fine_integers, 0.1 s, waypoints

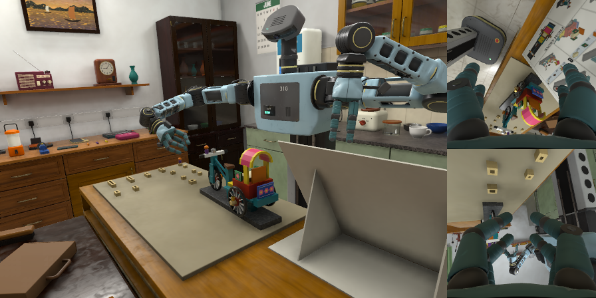R 386 -297 140, -33 76 -57, -94 -31 13, 24, tips 18 -20 131, 19 20 131, -19 21 131, -19 -20 131. L 300 369 262, 4 -8 -100, 87 49 0, 112, tips 19 66 131, 19 -66 131, -19 -66 131, -19 66 131. Base. Camera 976 752 404, -59 -77 -23, -78 62 -6
38588,-29691,13995,-19281,15031,11235,2380,1840,-1997,13147,1857,2003,13136,-1857,2058,13087,-1857,-2024,13091,29972,36870,26160,15529,26409,-746,11170,1852,6573,13114,1857,-6642,13086,-1857,-6615,13072,-1857,6614,13091,0,0,0

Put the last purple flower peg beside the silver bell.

35252,-38056,11984,-19473,17522,8064,2387,1839,-2003,13144,1857,2013,13131,-1857,2068,13081,-1857,-1995,13084,29975,36886,26158,15300,26488,-745,11170,1852,6578,13109,1857,-6728,13133,-1857,-6697,13102,-1857,6655,13130,5,-9,-4
